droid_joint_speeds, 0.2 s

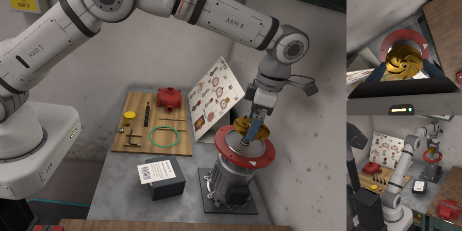R joints -4 44 61 0 75 22, 732 48 300, 0 0 -100, -31 -95 0, 99. Torso joints 476. Base. Camera 507 -429 637, 1 82 -58, 99 7 11

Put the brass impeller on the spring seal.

[0.01, 0.00, 0.08, 0.00, -0.08, -0.01, 0.19, 0.000, 0.000, 0.000, 0.00]
